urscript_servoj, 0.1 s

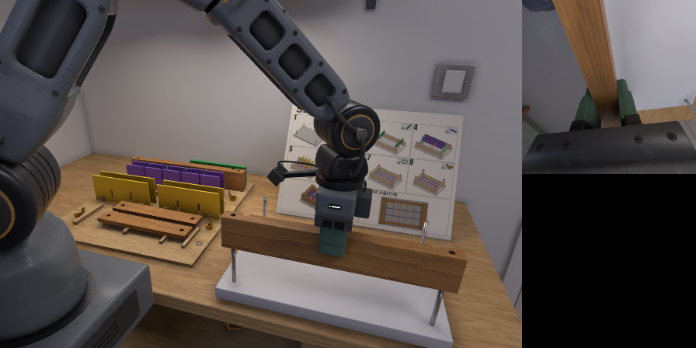R joints 59 26 109 0 45 -149, 284 -373 148, 0 0 -100, 100 0 0, 24. Torso joints 578. Base. Camera -201 -400 463, 88 27 -39, 30 -96 1
servoj([1.0301, 0.4548, 1.8975, -0.0021, 0.7876, -2.5990])
rq_move(191)
set_torso([0.578])
set_base([0.000, 0.000, 0.0000])

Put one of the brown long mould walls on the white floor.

servoj([1.0308, 0.4842, 1.9049, -0.0016, 0.7509, -2.5999])
rq_move(255)
set_base([0.000, 0.000, 0.0001])
